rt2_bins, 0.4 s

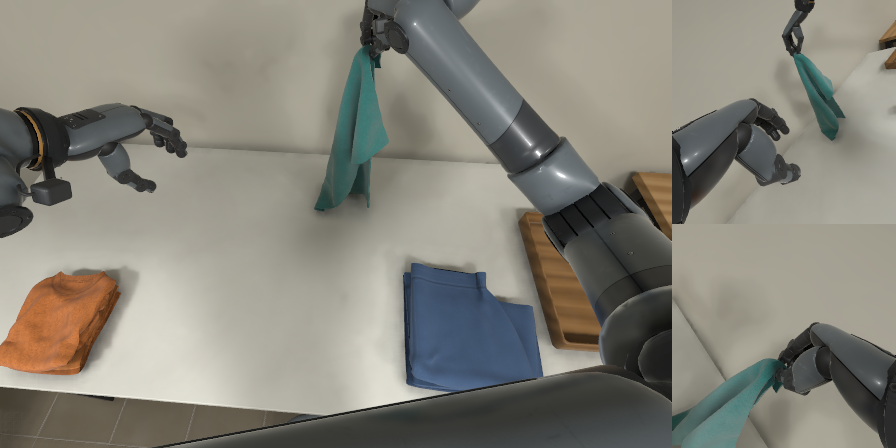R 721 -178 1279, 29 7 -95, 93 22 30, 0, tips 19 44 121, 25 61 126, 6 56 124, -13 51 121. L 503 193 1252, 20 -16 -97, -78 57 -25, 50, tips 17 -13 123, 27 -80 125, 6 -80 125, -16 -80 121. Base. Head -9 56. Camera 120 -11 1610, 55 -9 -83, -16 -99 0

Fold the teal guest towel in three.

0 128 128 128 128 128 128 255 128 128 128 128 128 128 128 128 128 128 128 128 128 128 128 128 128 128 122 128 128 128 128 128 128 128 128 128 128 128 128 128 128 128 128 128
